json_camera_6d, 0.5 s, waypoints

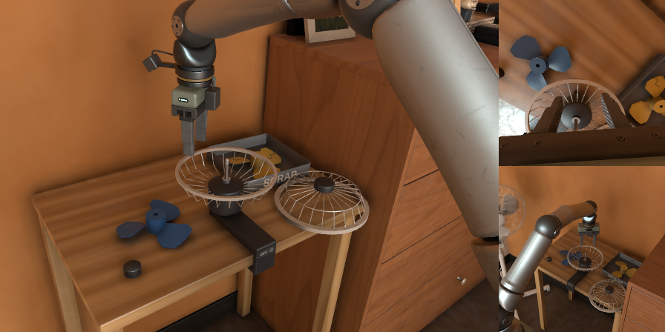R -106 -47 823, -6 87 50, 25 -47 85, 56. Camera 521, 6 -87 -49
{"arm": {"position": [-0.106, -0.047, 0.823], "rotation": [-0.968, -0.174, 0.183, 0.245, -0.469, 0.848], "gripper": 0.056}}

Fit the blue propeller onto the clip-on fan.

{"arm": {"position": [-0.168, 0.021, 0.774], "rotation": [-0.974, 0.060, -0.217, -0.218, -0.494, 0.842], "gripper": 0.056}}
